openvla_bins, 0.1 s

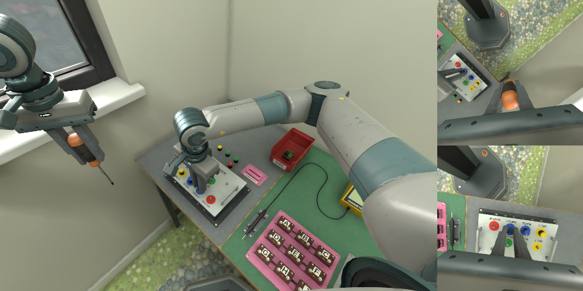R -61 130 623, -1 66 76, -73 -52 45, 18. L -308 27 469, 0 65 76, -97 18 -15, 29. Base. Head -12 49. Camera 628, 0 -66 -75

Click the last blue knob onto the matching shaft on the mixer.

128 129 129 128 128 128 0 128 128 128 128 128 128 0 128 128 128 128 128
